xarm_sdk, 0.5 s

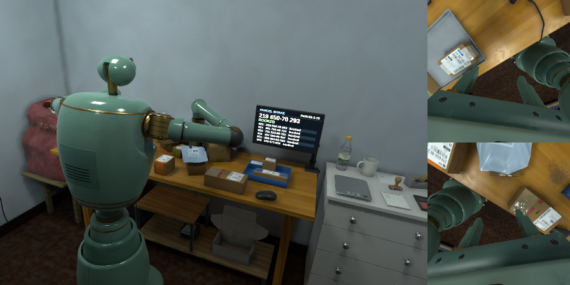R 394 -272 227, 0 1 -100, 72 -70 -1, 67. L 398 270 227, 0 1 -100, -72 -70 0, 80. Base. Camera -856 -808 786, 88 31 -37, 36 -93 6
right.set_servo_cartesian([394.2, -272.4, 227.4, -179.7, -0.2, 45.9])
right.set_gripper_position(520)
left.set_servo_cartesian([398.1, 269.5, 227.1, -179.8, 0.5, -45.7])
left.set_gripper_position(619)
base.move(0.0, 0.0, 0.0)

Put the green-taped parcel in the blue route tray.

right.set_servo_cartesian([393.9, -269.7, 228.3, -179.8, -0.1, 45.9])
left.set_servo_cartesian([397.9, 272.2, 226.4, -179.9, 0.3, -45.6])
base.move(11.1, 104.2, 4.0)
